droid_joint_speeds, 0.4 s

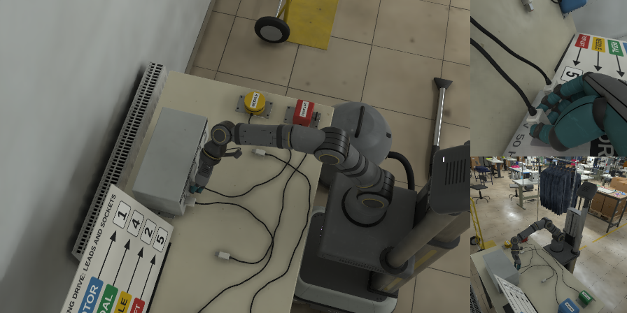R joints 0 33 1 75 45 57 -114, 596 116 57, 37 1 -93, 4 100 3, 12, tips 14 29 104, 21 53 105, 3 54 105. Torso joints 454. Base. Camera 317 716 1633, 11 -42 -90, -97 -26 0

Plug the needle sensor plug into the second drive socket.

[-0.01, -0.03, 0.00, 0.03, -0.02, 0.01, -0.01, 0.79, -0.006, -0.058, 0.023, 0.003, 0.041, 0.015, -0.003, 0.027, 0.009, 0.000, 0.001, 0.000, -0.002]
